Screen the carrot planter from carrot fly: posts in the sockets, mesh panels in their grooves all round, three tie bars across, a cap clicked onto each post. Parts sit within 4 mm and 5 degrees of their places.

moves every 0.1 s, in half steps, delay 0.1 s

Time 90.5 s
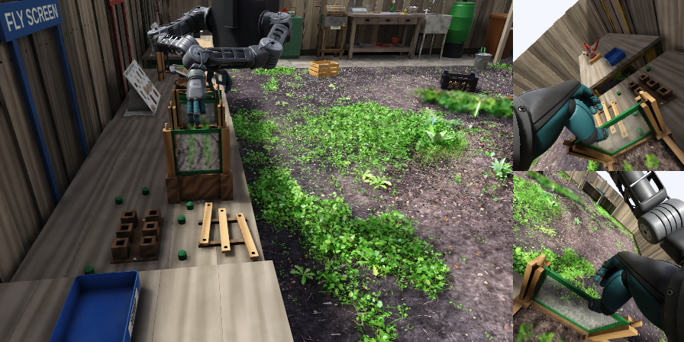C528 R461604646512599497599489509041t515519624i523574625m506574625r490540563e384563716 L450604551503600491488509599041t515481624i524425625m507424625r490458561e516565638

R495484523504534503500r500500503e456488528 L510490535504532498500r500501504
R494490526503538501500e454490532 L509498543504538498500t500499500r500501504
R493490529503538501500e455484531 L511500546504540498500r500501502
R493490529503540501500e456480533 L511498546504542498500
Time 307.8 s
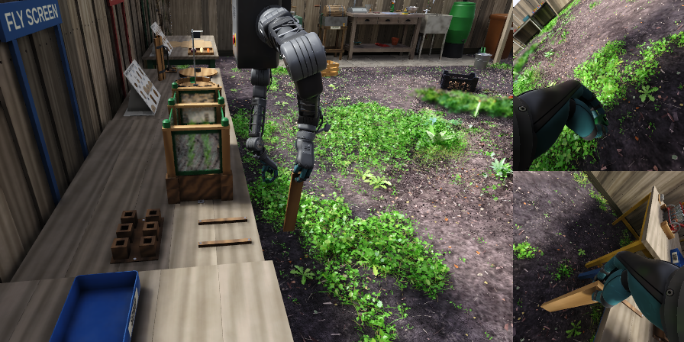C528 R541652536475594523506525403005t514537624i524557625m506558624r490543556e531538489 L521738685485599499402484489020t515472625i523437625m506437625r490457556e509606723

R500456500e500456500 L500456500e500456502
R500458500e500456500 L500458500e500456500
R500456500e500456500 L500458500t502484496i499506499e500456500
R500458500e500458500 L500458500e500458498
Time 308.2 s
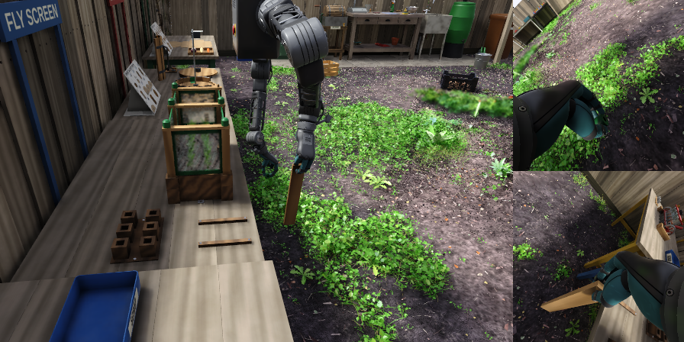C528 R541643536475594523506526404005t514537624i524557625m506558624r490543556e531529489 L521730685484599499402484489020t515472625i523437625m506437625r490457556e509597723

R500462500t509544472m499479488e502460500 L502462500e499458494
R500470500e504466501 L502470500e501462486
R502476498e502474500 L498478498e500472488
R500484498 L498484498e501482496
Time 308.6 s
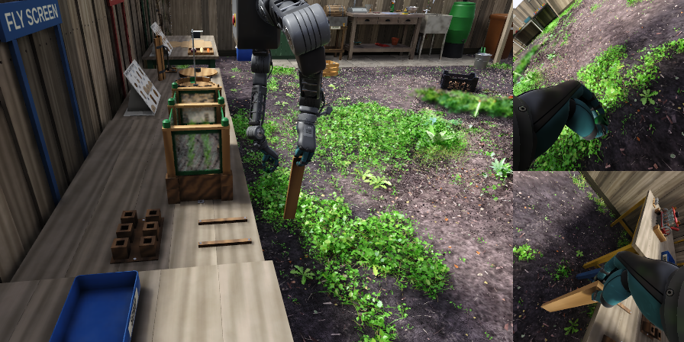C528 R541637536475594523506526404005t514537624i524557625m507558624r490543556e531522489 L521723685485599499402484489020t515472625i523437626m506437625r490457556e509590721

Le500492502
R500496500
hold
hold
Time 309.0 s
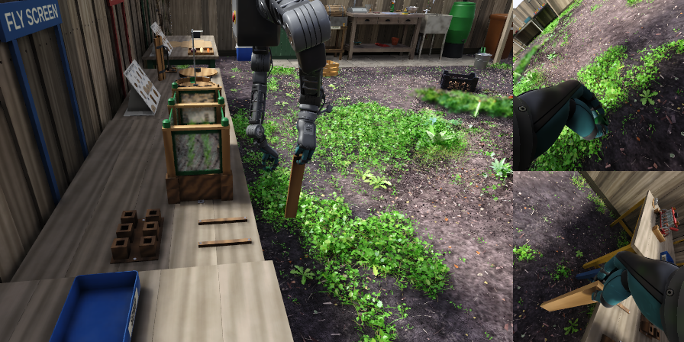C528 R541636536475594523506526404005t514537624i524557625m507558624r490543556e531522489 L521722685485599499402484489020t515472625i523437626m506437625r490457556e509589721

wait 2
B500503500
B499510500
B499520500
B499530500
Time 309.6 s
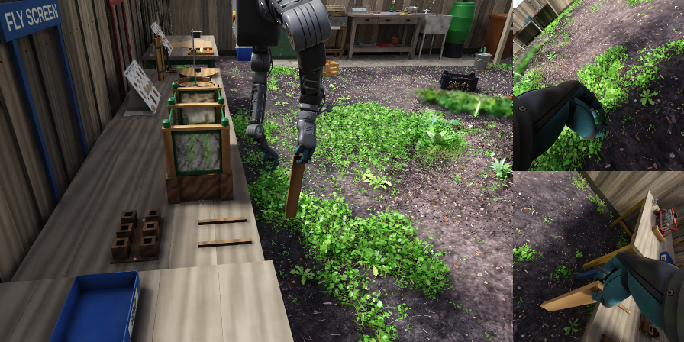C528 R541636538475594523506525403005t514537624i524557625m507558624r490543556e530521492 L521722686485599499402485489020t515472625i523437626m506437625r490457556e508589724

B499539500
B499548500
B499555499
B498561499
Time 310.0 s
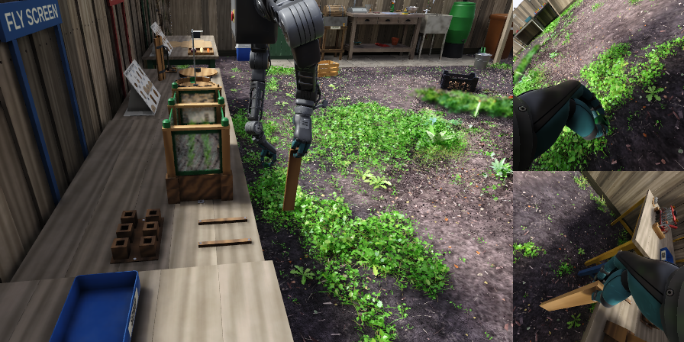C528 R539636554475594523506525403005t514537624i524557625m507558624r490543556e528521510 L518722703484599499402484489020t515472625i523437626m506437625r490457556e506589742

B498567500
B498571500
B498574500
B498575499
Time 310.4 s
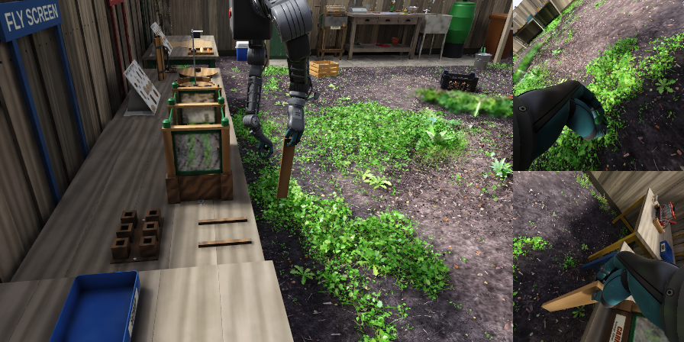C528 R535636581475594523506526404005t514537624i524557625m507558624r490543556e524521538 L515722730485599499402485489020t515472625i523437626m506437625r490457556e502589769

B498576500
B498575500
B498572500
B498568499
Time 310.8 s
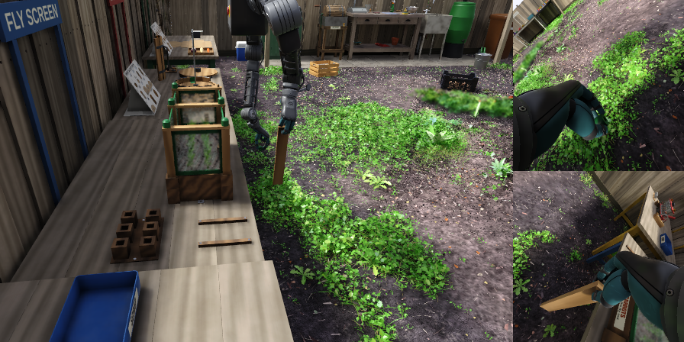C528 R531636611475594523506526404005t514537624i524557625m507558624r490543556e520521567 L511722760484599499402484489020t515472625i523437626m506437625r490457556e499589799

R500498498 B498563499
B498557500
B499550500
B499542500
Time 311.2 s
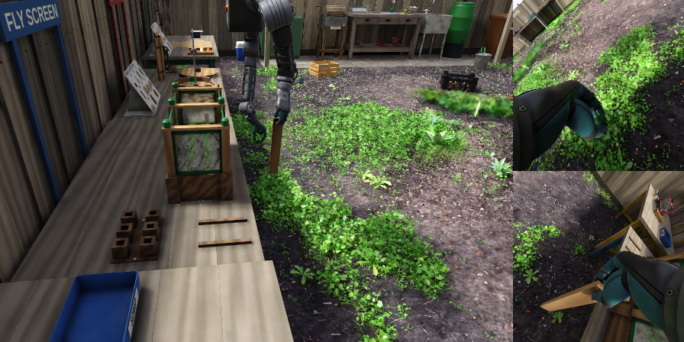C528 R527636636475594523506526404005t514537624i524557625m507558624r490543556e517521591 L507722785484599499402484490020t515472625i523437626m506437625r490457556e495589823

L503500496 B499533499
B499524500
Rt510544472 B500514500
hold
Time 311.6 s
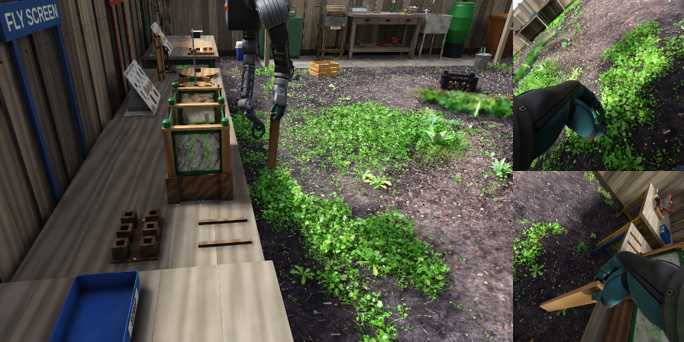C528 R526636648475594523506526403005t514537624i524557625m507558624r490543556e515522601 L506722797484599499402484490020t515472625i523437626m506437625r490457556e494589833

hold
hold
hold
hold
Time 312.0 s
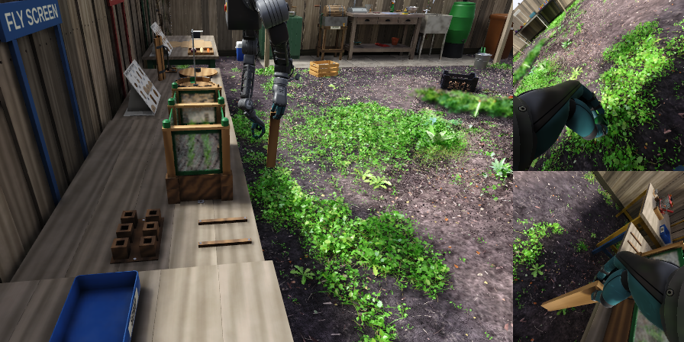C528 R526636648475594523506525403005t515537624i524557625m507557624r490543556e515521601 L506722797485599499402484490020t515472625i523437626m506437625r490457556e494589833

hold
hold
L511488498498510500500
L523476494496520497500
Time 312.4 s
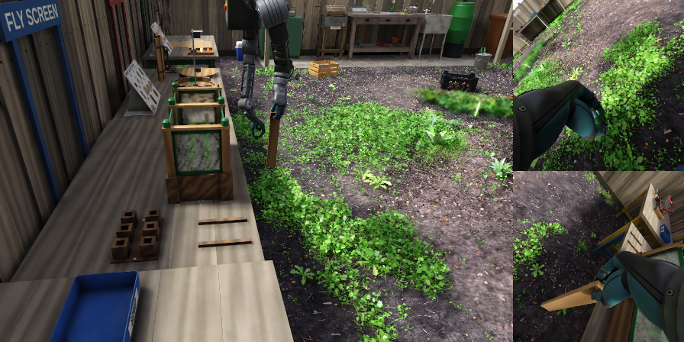C528 R526636648475594523506525403005t515537624i524557625m507557624r490543556e515521601 L506722797484599499402484490020t515472625i523437626m506437625r490457556e495589834

L538464493497530495500
L543458490495536495500
L545452488494540497500t500484495i499507497m500507497
L547450490493540497500
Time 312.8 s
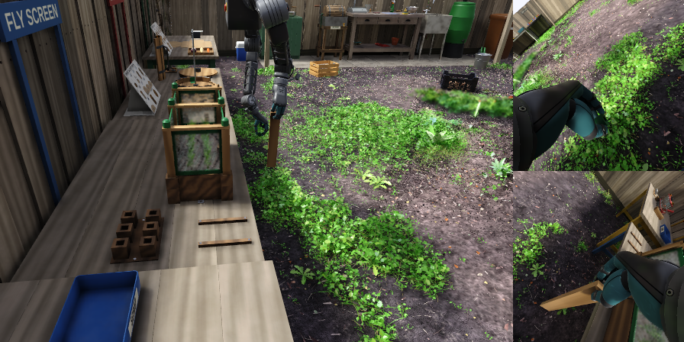C528 R526636648475594523506526403005t515537624i524557625m507557624r490543556e515521601 L513715795487599499402487512020t515472625i523437626m506437625r490457556e501584844

L547450490494540497500e545466545
L547452488495540495500e546466539
L547452486495542495500e544464535
L547452488495542495500e541464532
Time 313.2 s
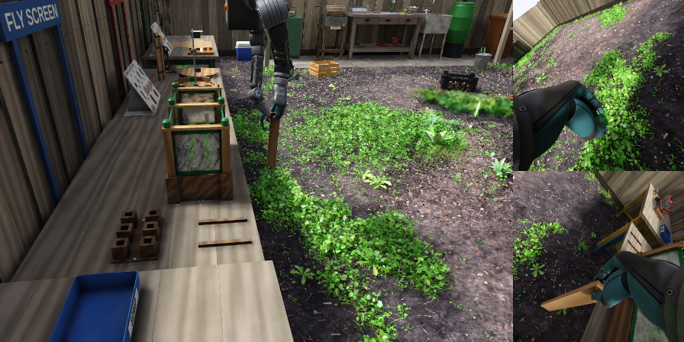C528 R526636649475594523506526403005t515537624i524557625m507557624r490543556e515521601 L523705793490599499408491539020t515472625i523437625m507437625r490457556e509577852

L547452488494540497500e542462528
L547452488494540497500e542462526
L547452486495540495500e543462522
L547452488497540495500
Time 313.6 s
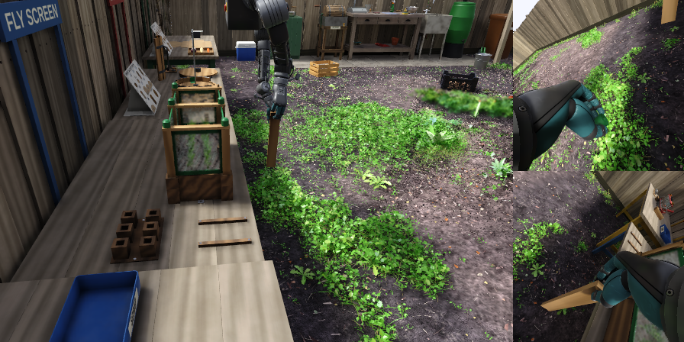C528 R526636649475594523506526403005t515537624i524557625m507557624r490543556e515521601 L532695791492600498423495564020t515472625i523437625m507437625r490457556e518569857

L547452488497540495500
L547452488497542495500
L547452488497542495500t502484496i499506499m499508497
L545452488497540495500
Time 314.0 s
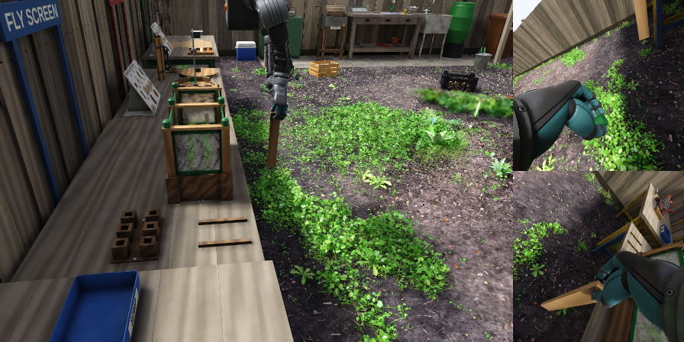C528 R526636649475594523506526403005t515537624i524557625m507557624r490543556e515521601 L542686788495600498444499583020t515472625i523437625m507437625r490457556e526561860

L545450486496540497500
L539450485496540497500
L534448480494540497500
L523448476492540497500
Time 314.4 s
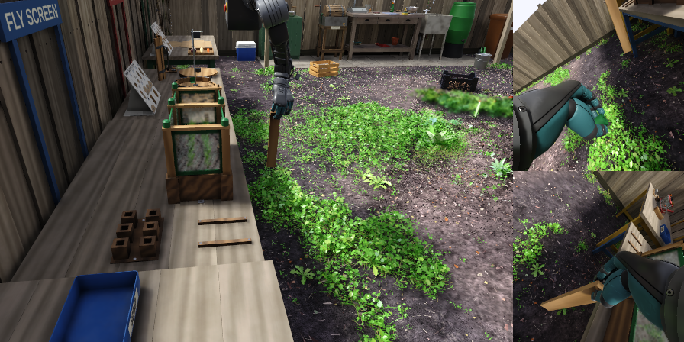C528 R526636649475594523506526403005t515537624i524557625m507557624r490543556e515521601 L550676785497600497469502595020t515472625i523436625m506437625r490457556e533554861

L508448469488540498500
L499446463484538497500
L484446456482536499500
L472446452478534498500
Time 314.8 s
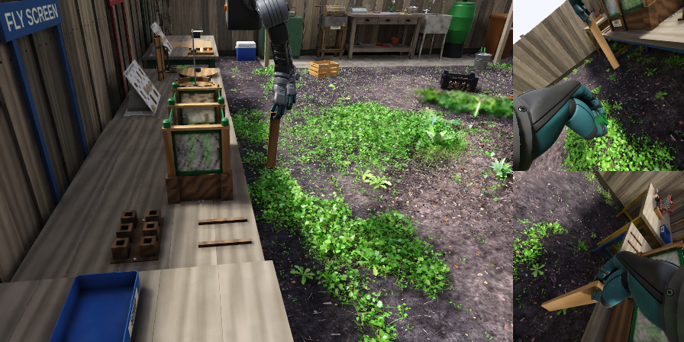C528 R526636649475594523506525403005t515537624i524557625m507557624r490543556e515521601 L552665779497599489496511599020t515472625i523436625m506437625r490457556e532552863

L461446446476534498500
L451446444472532497500
L444446439470530496500
L440448438470528498500
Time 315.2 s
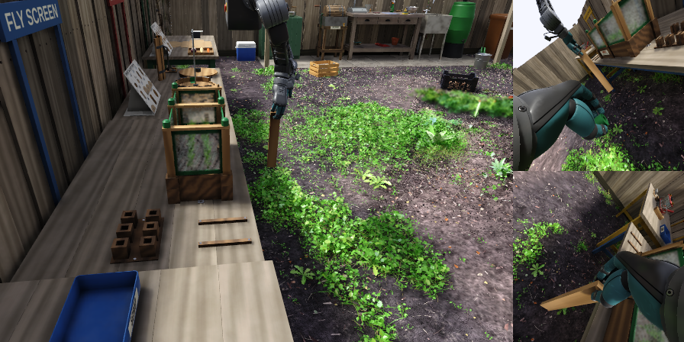C528 R526636649475594523506525403005t515537624i524557625m507557624r490543556e515521601 L544654767495596473519527594020t515472625i523436625m506437625r490457556e528555864

L438448438470526496500
L438450438471526495500
L436450437469526492500
L439448436467526492500
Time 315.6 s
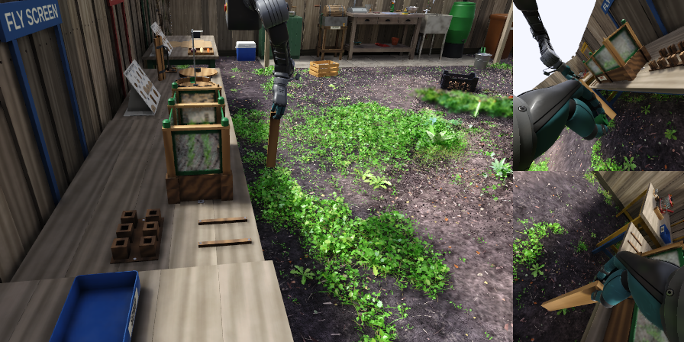C528 R526636649475594523506525403005t515537624i524557625m507557624r490543556e515521601 L531643754491589456537544582020t515472625i523436625m506437625r490457556e525559862

L438448438467526492500
L438450438469524490500
L438450438470522488500
L438450438468522486500
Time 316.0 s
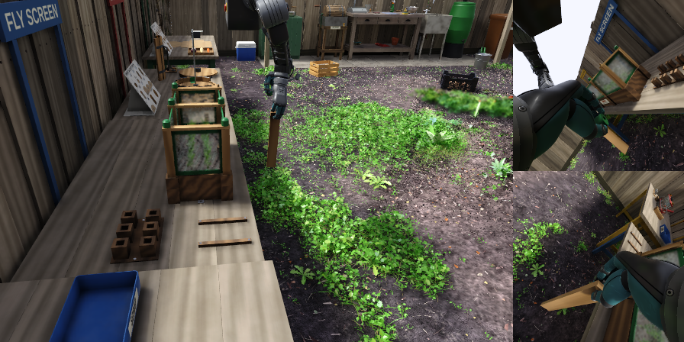C528 R526636649475594523506525403005t515537624i524557625m507557624r490543556e515522601 L519633741488578439553557563020t515472625i523436625m506437625r490457556e523565859

L438450438466522486500
Rt508544472i495475487 L438450438466520486500
L438450438468518484500
L438450438468518484500
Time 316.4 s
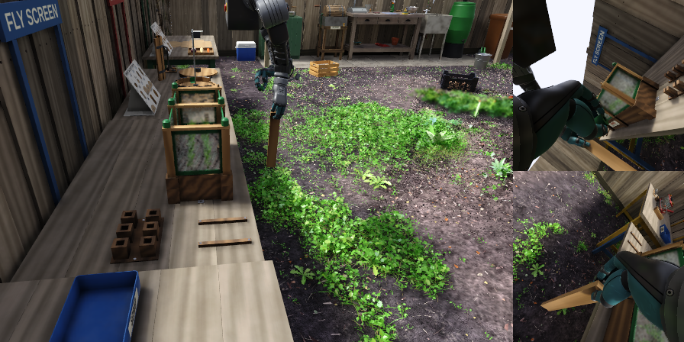C528 R526636649475594523506525403005t515537624i524557625m507557624r490543556e515522601 L506622728485564424566563540020t515472625i523436625m506437625r490457556e522571852

L439450436467518482500
L439450436467516482500
L439450436467514480500
L438450438467512480500
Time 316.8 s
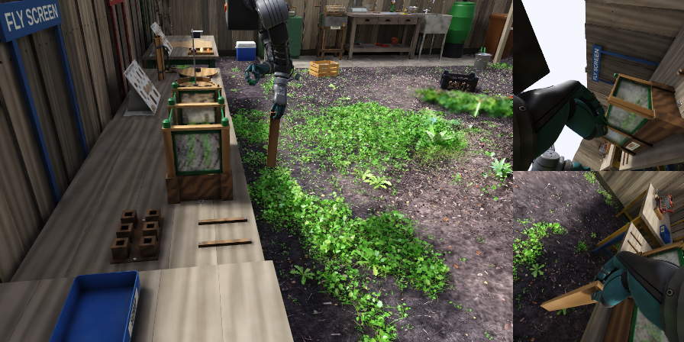C528 R526636649475594523506525403005t515537624i523557625m507557624r490543556e515522601 L494611715483548414578560518020t515472625i523436625m506437625r490457556e521578843

L439450436465512479500
L439452436465510479500
L439454436468510478500
L438456438468508478500
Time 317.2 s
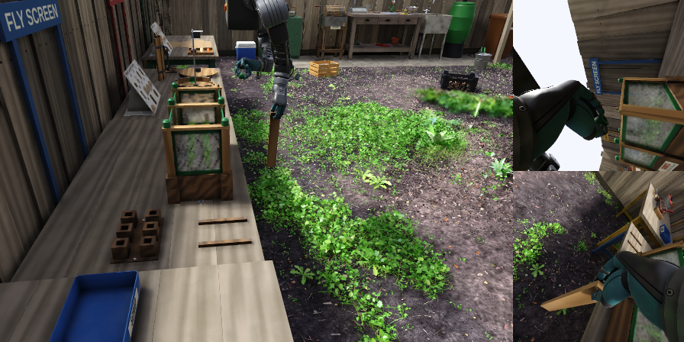C528 R526636649475594523506525403005t515537624i523557625m507557624r490543556e515522601 L481601701482529406587550498020t515472625i523436625m506437625r490457556e520584831

L442464442470506476500
L447476447472504474500
L453490455476504473500
L459502460478504474500
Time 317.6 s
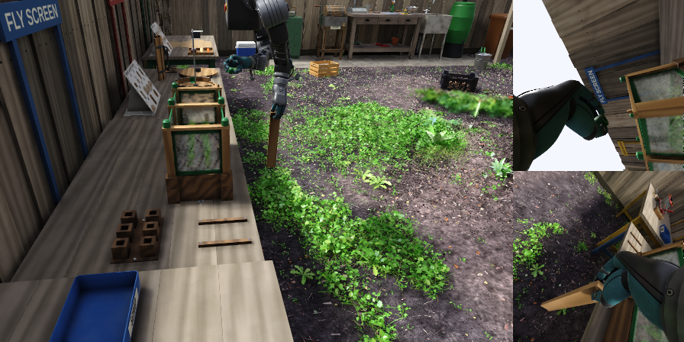C528 R526636649475594523506525403005t515537624i523557625m507557624r490543556e515522601 L470594690481512403593533486020t515472625i523436625m506437625r490457556e517588819

L464512465482502474500
L467516467485502473500
L469518470485502473500
L471518472486500475500
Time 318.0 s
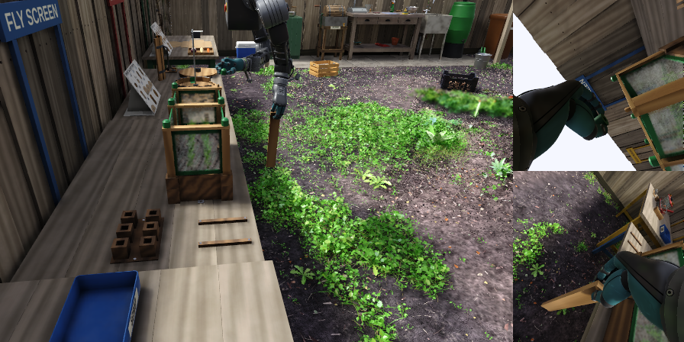C528 R526636649475594523506525403005t515537624i523557625m507557624r490543556e515522601 L463596683480503402597513481020t515472625i523436625m506437625r490457556e516590810

L472516476488500477500
L479512482491500482500
L490508488e492502488
L497504495499500496500
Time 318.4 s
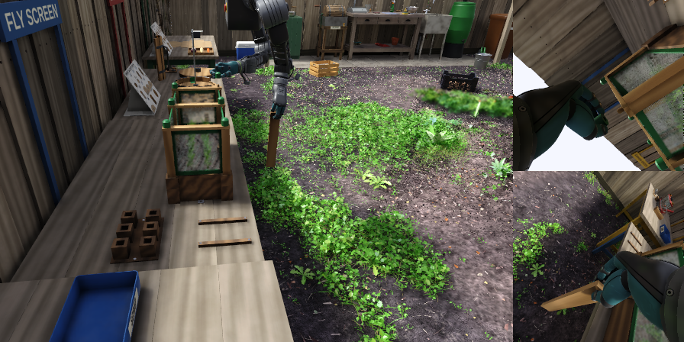C528 R526636649475594523506525403005t515537624i523557625m507557624r490543556e515521601 L458598678481498402598497481020t515472625i523436625m506437625r490457556e514591806

hold
hold
hold
hold
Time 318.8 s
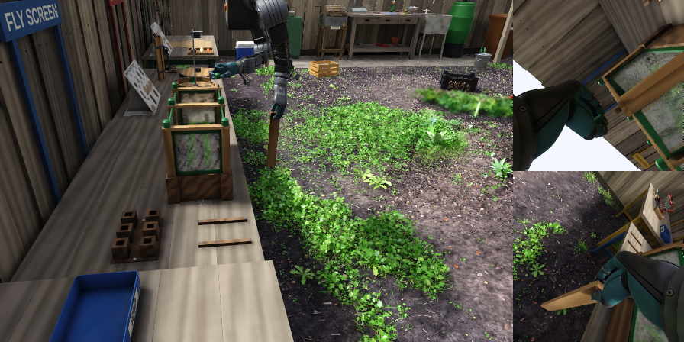C528 R526636649475594523506525403005t515537624i523557625m507557624r490543556e515521601 L458599678481498402598496481020t515472625i523436625m506437625r490457556e514591806

L500512500
L502524500498500500500
L502530500
L502526500498500500500
